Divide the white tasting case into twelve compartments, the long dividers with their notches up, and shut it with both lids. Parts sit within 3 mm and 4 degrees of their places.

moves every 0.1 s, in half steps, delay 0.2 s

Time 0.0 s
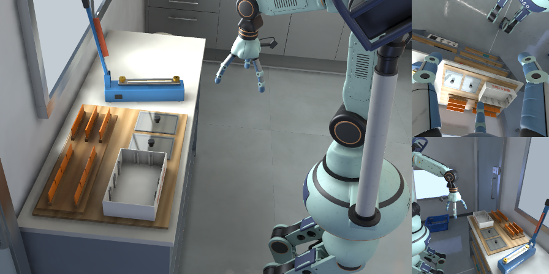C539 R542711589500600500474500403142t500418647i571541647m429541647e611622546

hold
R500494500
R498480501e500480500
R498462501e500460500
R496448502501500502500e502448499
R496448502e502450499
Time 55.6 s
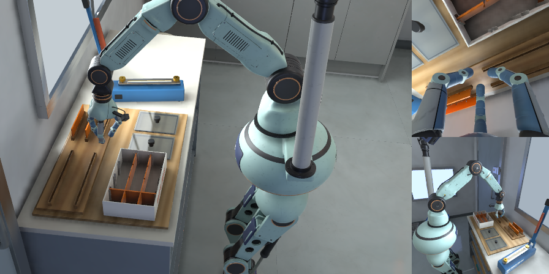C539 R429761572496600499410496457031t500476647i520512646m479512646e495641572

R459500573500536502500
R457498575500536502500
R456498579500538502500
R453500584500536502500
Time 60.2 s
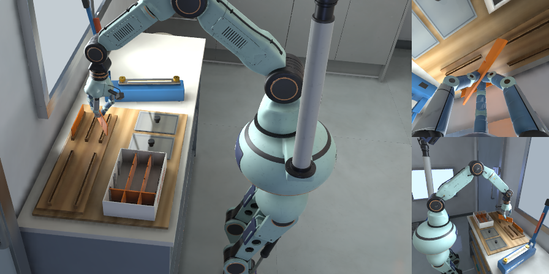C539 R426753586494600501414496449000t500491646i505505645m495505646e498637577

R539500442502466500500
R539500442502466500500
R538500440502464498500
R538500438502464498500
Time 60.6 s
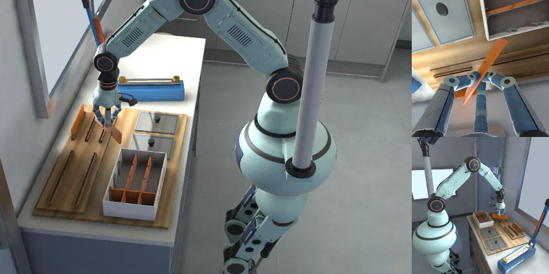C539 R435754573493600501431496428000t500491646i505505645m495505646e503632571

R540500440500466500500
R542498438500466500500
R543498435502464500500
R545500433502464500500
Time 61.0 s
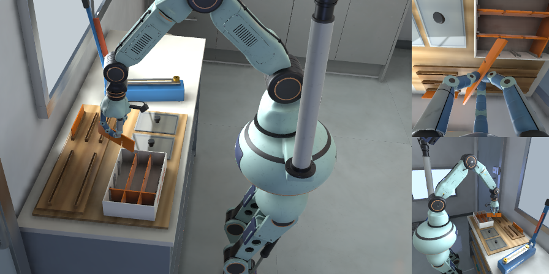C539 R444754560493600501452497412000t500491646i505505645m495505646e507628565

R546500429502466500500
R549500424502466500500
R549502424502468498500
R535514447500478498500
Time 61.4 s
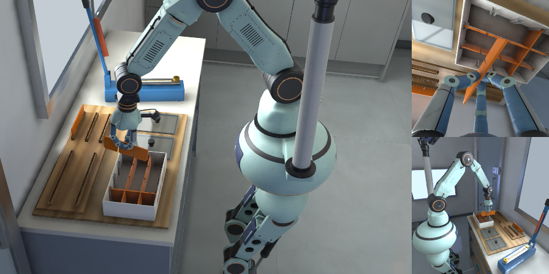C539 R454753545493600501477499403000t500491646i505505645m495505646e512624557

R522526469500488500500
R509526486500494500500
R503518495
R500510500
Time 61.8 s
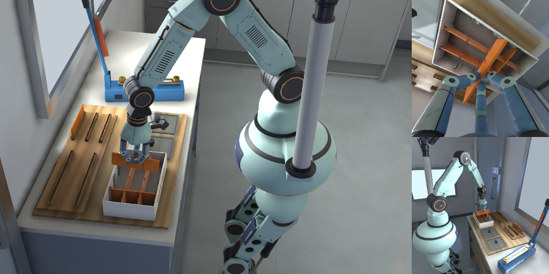C539 R461757535493600501492501400000t500491646i505505645m495505646e512625552

hold
hold
hold
hold
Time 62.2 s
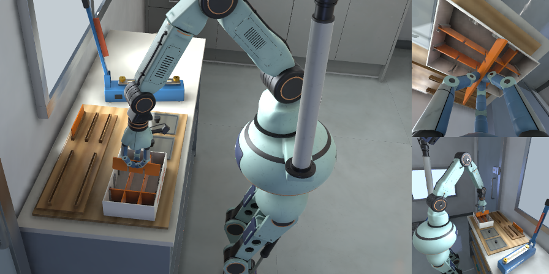C539 R461759535493600501492500400000t500491646i505505645m495505646e511626552

R498510500500502498500
R496522501501504496500
R498524498
R502516498500502500500
R506510499
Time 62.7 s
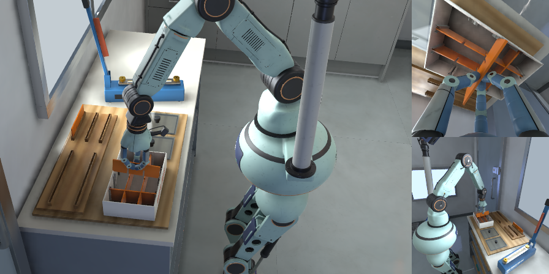C539 R461763535495600501490501400000t500491646i505505645m495505646e508628551

R508506500
R502508502499500496500
R498512500500500490500
R496518501500500490500
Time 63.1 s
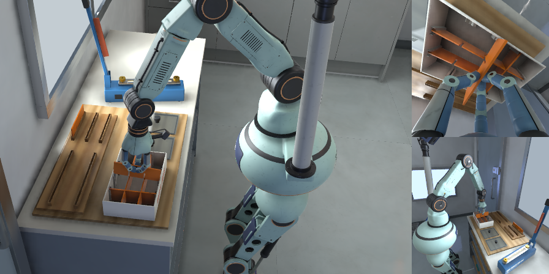C539 R461765535496600501490501401000t500491646i505505645m495505646e507629551

R498522500498500492500
R498522500499500494500
R500526500
R500526500
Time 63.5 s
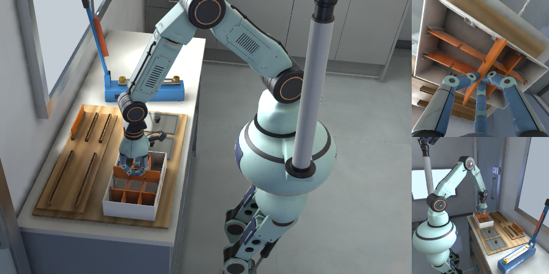C539 R461769535503600501490501401000t500491646i505505645m495505646e503634551

R500526500
R500526500
R500522500
R500514500
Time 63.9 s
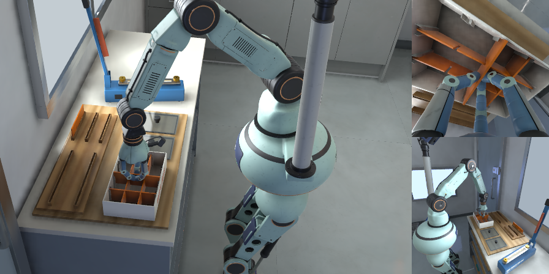C539 R461775535503600501490501401000t500491646i505505645m495505646e500638550

hold
hold
Rt500514492i484490489m516489488
Rt500499500i499500500m501500500
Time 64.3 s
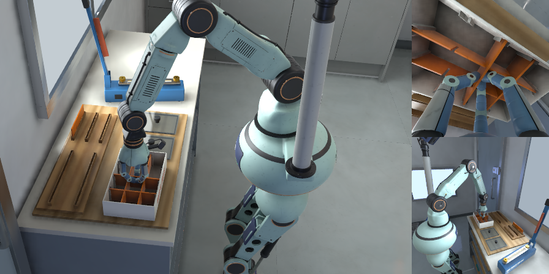C539 R461776535502600500490501401000t500491646i505505645m495505645e499638549

R500504500t500498500i502501500m498501500
Rt500497500i503502500m497502500
Rt500497499m496502499
Ri501501499m496502500
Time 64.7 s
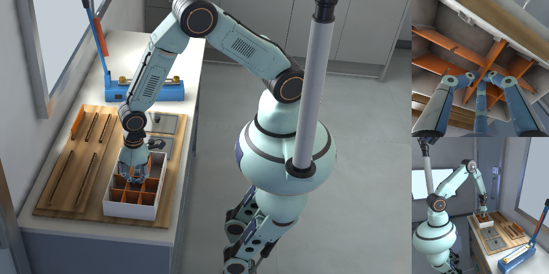C539 R461776535502600500490501401004t500488647i508507646m495506645e499639549

Rt500499500m495502501
hold
R498502500i501500500m494502502
R498500500m493502503
R498498500
R498496500m492502504
R498486498m492502503
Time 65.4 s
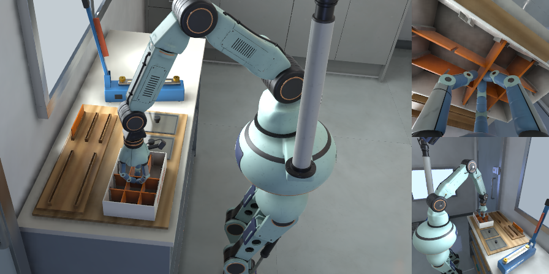C539 R461776535502600500490501401007t500486646i509507645m494507644e499638549

R498468498
R495450505500506500500t500491500i509505501m485506501
R490434512500518500500t500490500i510505501m491504500
R475442528498528500500m495502499
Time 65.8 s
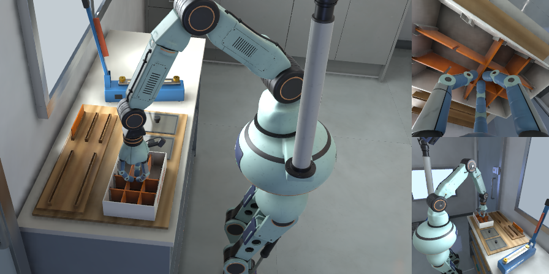C539 R460771535503600501489501401013t500486646i510508645m486509647e503634551

R456470551498534502500i505501501
R444494563498536502500
R443500566498536502500
R446500561498536502500
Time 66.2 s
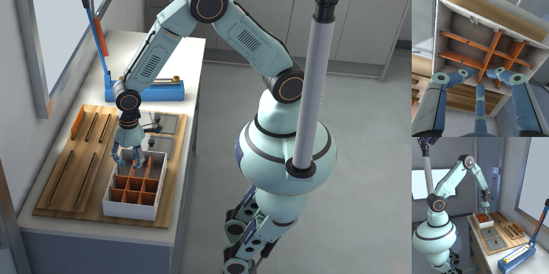C539 R453761543501600499468499405031t500476646i520512646m479512646e504632558

R448500561500538502500
R451498558501538504500
R453498555499536504500
R453498555499536504500
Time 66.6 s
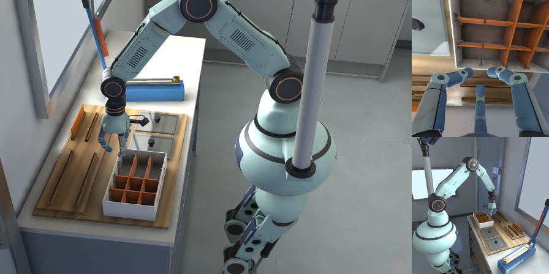C539 R441761556500600498443498418031t500476646i521512647m479512646e499636564

R452498553499536504500
R452500553499538504500
R453500555501538504500
R453500555500536502500
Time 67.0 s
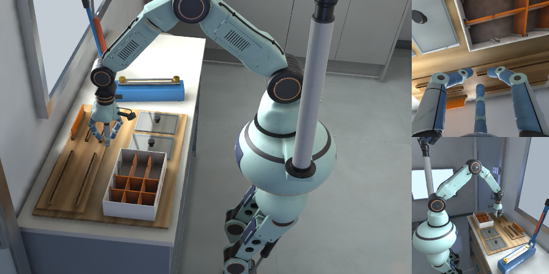C539 R431761568496600497423496437031t500476646i521512647m479512646e495640571

R451498556498536502500
R451498556499538504500
R449500558499538504500
R448498561499536504500
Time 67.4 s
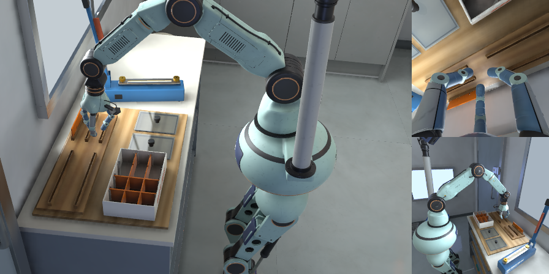C539 R420761580494600498408494461031t500476646i521512647m479512646e491646576

R446498563499536504500
R441500568501536504500
R438500571501536504500
R448508561499528504500
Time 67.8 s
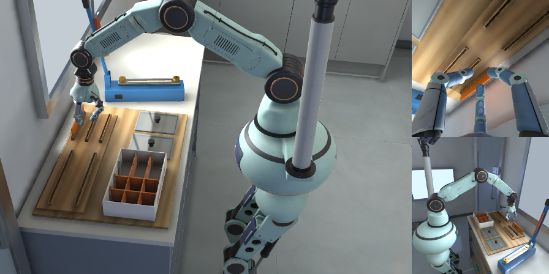C539 R408760593491600499401491488031t500476646i521512647m479512646e486657583

R466524540498518502500
R482530518500508502500
R493524506
R498514500
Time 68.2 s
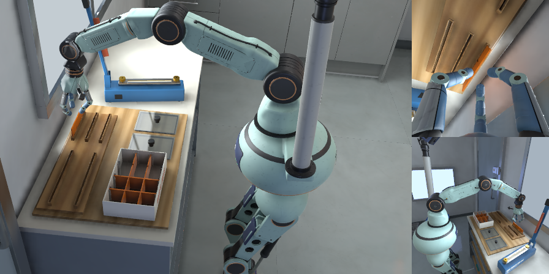C539 R398763604490600500401490506031t500476646i521512647m479512646e482669588

hold
hold
R500500500
hold
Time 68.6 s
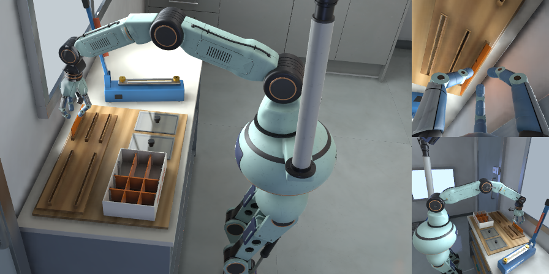C539 R397766604490599501401490506031t500476646i521512647m479512646e482670588

hold
R500510510500502500500t500502499i497498499m502499499
R502522520500504500500t500505498i492496497m507496497
R503530524t500501500i499500499m501500500
R503528522500502500500t500503499i495497498m505497498
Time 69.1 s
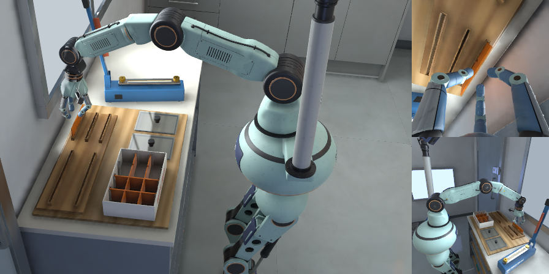C539 R398768606490599501401490508026t500478645i518510646m481511645e482672589

R503526514t500501502i501501502m500500502
R503522503t500501500i498499500m501499500
R502514500t500502501i499500502m500500502
R500508500t500504500i497498501m503498501
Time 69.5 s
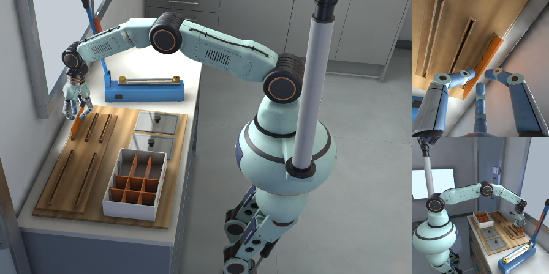C539 R398774609490599501401490509022t500480646i516509646m484510646e481676591

Ri497498501
Rt500504500i496497500m504498500
Rt500504501i495497500m505497500
Rt500504501i495497500
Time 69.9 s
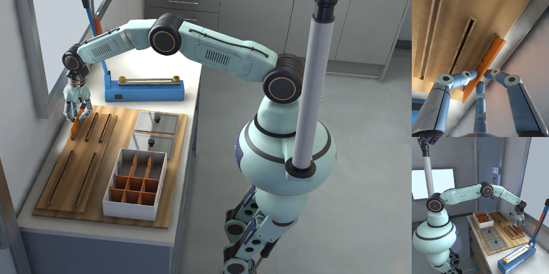C539 R398775610490599501401490509014t500484646i513507647m486508647e481677591

Rt500505500i495497500m505497500
Rt500502500i495497500m505497500
Rt500501499i499499499m505497499
Rt500503498i497498498m503498498
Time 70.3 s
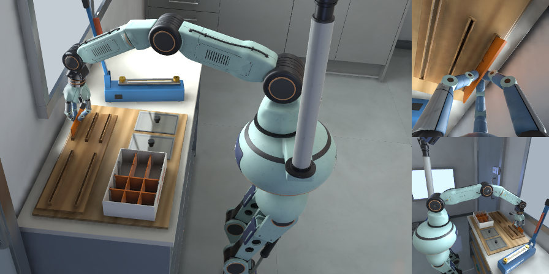C539 R398775609490599501401490509005t500488648i508505648m491506647e481677591

R500498500t500510495i490494493m508495494
R500482500t500519490i479487485m518489486
R500462500t500526484i471482475m528483476
R500442500500492500500t500527482i470481472m529482473
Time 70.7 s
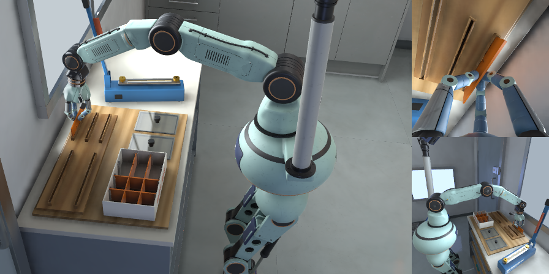C539 R398773609490599501401490509001t500489647i506504646m494505646e481676591

R500430500502484500500m530482473
R507426494502476500500i470481472
R517434484502468498500m529482473
R532456468503466497500
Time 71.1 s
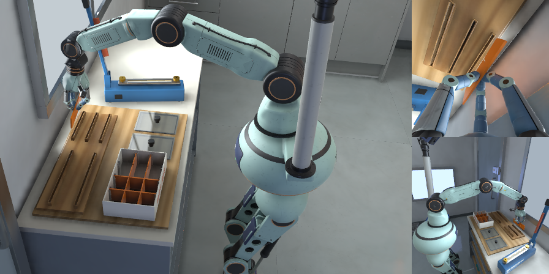C539 R399759609489599501401489497000t500490646i505504646m495504645e484666590

R545480455504464499500
R552494448504464499500
R552496450502466498500
R550498450502466498500
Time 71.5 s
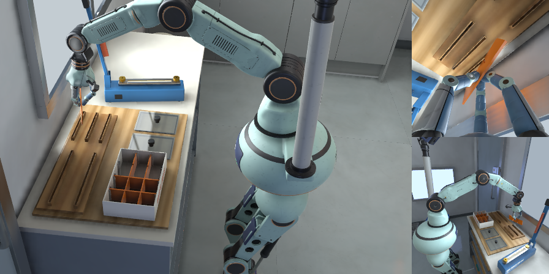C539 R408754600490599501405490471000t500490646i505504646m495504645e489651585

R551500452503464497500
R551500452503464497500
R548500450502464498500
R547500453502466498500
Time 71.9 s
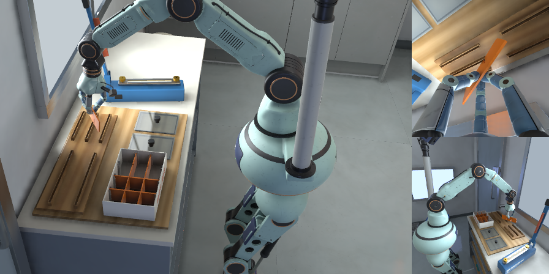C539 R419753590491600500416492446000t500490646i505504646m495504645e495641580

R549498452503466497500
R549498454504466499500
R549500452502466498500
R549500452502466498500
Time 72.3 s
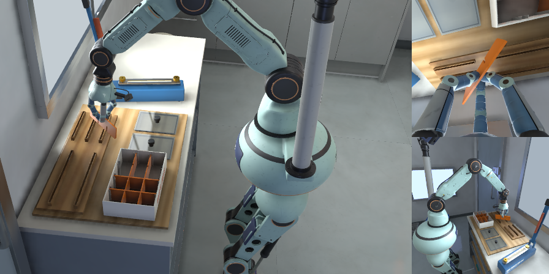C539 R430753580491600500433494426000t500490646i505504646m495504645e501634575

R549500450503464497500
R554500447503464497500
R556500447502466498500
R557498444502464500500
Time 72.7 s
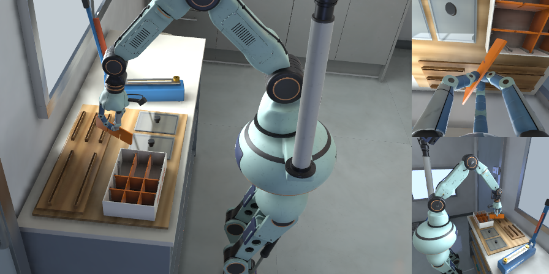C539 R442753569492600500455497411000t500490646i505504646m495504645e506629570

R557498444502464500500
R562500439503466497500
R562502439503470497500
R549514452502478498500
